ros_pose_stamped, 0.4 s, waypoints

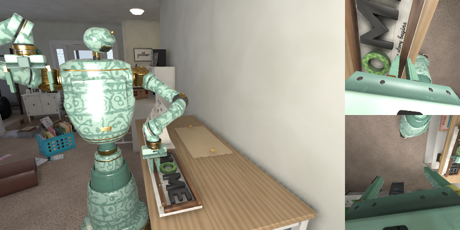R 331 -246 459, 0 -1 -100, 0 100 -1, 110. L 459 186 62, 0 1 -100, -17 -99 -1, 17. Base. Camera 1157 -35 548, -87 39 -29, 41 91 -1
right_pose: {position: {x: 0.3306, y: -0.2458, z: 0.4587}, orientation: {x: 0.000, y: 1.000, z: -0.003, w: 0.001}}
right_gripper: {position: 0.1100}
left_pose: {position: {x: 0.4591, y: 0.1856, z: 0.0622}, orientation: {x: -0.996, y: 0.086, z: 0.002, w: 0.005}}
left_gripper: {position: 0.0174}
base: {forward: 0.0000, left: 0.0000, turn_left: 0.000}

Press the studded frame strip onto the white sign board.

right_pose: {position: {x: 0.3305, y: -0.2453, z: 0.4589}, orientation: {x: 0.000, y: 1.000, z: -0.002, w: 0.001}}
left_pose: {position: {x: 0.4574, y: 0.1732, z: 0.0524}, orientation: {x: -0.996, y: 0.086, z: 0.002, w: 0.003}}
left_gripper: {position: 0.0004}
